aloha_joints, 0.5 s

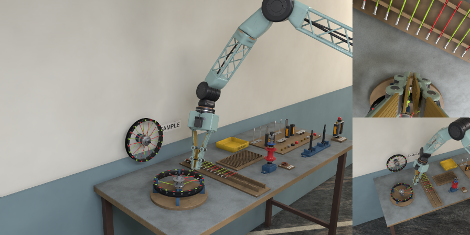R joints 19 59 89 36 37 64, 900 -167 79, 13 33 -94, -92 39 0, 5. Torso joints 260. Base. Camera 802 1319 733, 12 -95 -28, -99 -12 0
[0.325, 1.024, 1.547, 0.627, 0.645, 1.124, 0.03, 0.260, 0.000, 0.000, 0.000]

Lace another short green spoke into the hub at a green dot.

[0.291, 1.033, 1.540, 0.645, 0.631, 1.141, 0.00, 0.260, 0.000, 0.000, 0.000]
